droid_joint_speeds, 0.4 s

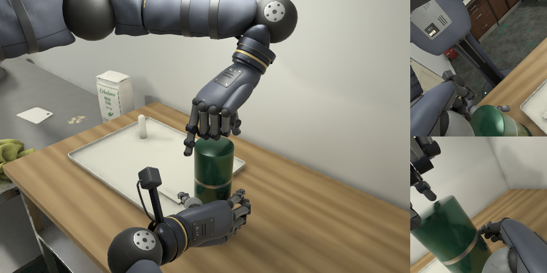R joints 25 26 -66 117 -32 -65 143, 508 16 104, 57 72 -39, 79 -61 4, 96, tips 16 -11 123, 21 104 124, 4 105 125, -12 105 122, -28 103 103. L joints 95 5 -94 54 126 -113 -123, 515 26 229, 0 1 -100, 100 4 0, 66, tips 15 9 124, 15 -102 125, 6 -43 74, -10 -40 66, -22 -40 59. Torso joints 674. Base. Camera 207 -353 533, 52 68 -52, 80 -60 2

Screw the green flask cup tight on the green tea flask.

[-0.32, -0.15, -0.01, 0.36, -0.45, -0.78, -0.06, 0.00, 0.000, 0.000, 0.000, 0.000, 0.000, 0.000, 0.000, 0.000, 0.000, 0.000, 0.000, 0.000, 0.000, 0.000, 0.000, 0.19, 0.34, 0.09, 0.65, 0.25, 0.05, 0.38, 0.31, 0.000, 0.000, 0.000, 0.000, 0.000, 0.000, 0.000, 0.000, 0.000, 0.000, 0.000, 0.000, 0.002, 0.002, 0.003, 0.000, 0.000, 0.000, 0.000]
